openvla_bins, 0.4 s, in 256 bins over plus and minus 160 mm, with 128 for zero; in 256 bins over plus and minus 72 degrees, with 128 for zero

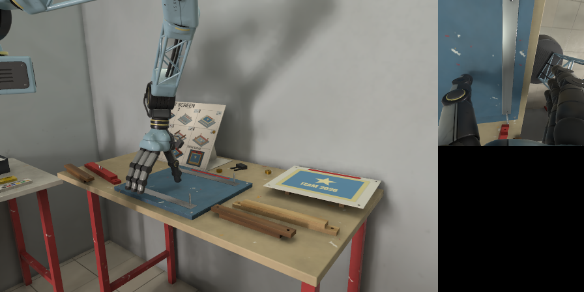R -204 116 1053, -6 99 14, -62 7 -78, 152, tips 0 -93 176, 30 91 178, 0 91 178, -30 90 178. Camera 433, -2 -97 -25

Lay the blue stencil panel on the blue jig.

128 118 126 128 128 128 248 128 134 128 128 122 128 128 123 128 128 121 128
